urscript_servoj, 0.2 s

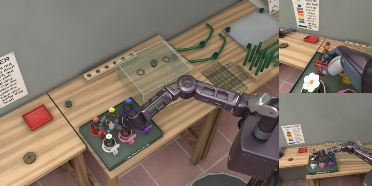R joints 94 8 -102 69 -133 63 -54, 685 54 92, 39 41 -82, 78 -62 6, 12, tips 12 27 104, 21 52 105, 6 52 105, -8 35 49, -19 35 44. Torso joints 516. Base. Camera 302 826 1511, 17 -58 -80, -95 -32 3
servoj([1.6482, 0.1337, -1.7834, 1.2002, -2.3226, 1.1066, -0.9353])
rq_move(216)
set_thumb([0.012, 0.027, 0.104])
set_index([0.021, 0.052, 0.105])
set_middle([0.006, 0.052, 0.105])
set_ring([-0.008, 0.035, 0.049])
set_little([-0.019, 0.035, 0.044])
set_torso([0.516])
set_base([0.000, 0.000, 0.0000])

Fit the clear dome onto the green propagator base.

rq_move(203)
set_thumb([0.012, 0.025, 0.104])
set_index([0.020, 0.054, 0.106])
set_middle([0.006, 0.054, 0.105])
set_ring([-0.008, 0.033, 0.052])
set_little([-0.018, 0.033, 0.048])
set_base([0.000, 0.000, 0.0001])
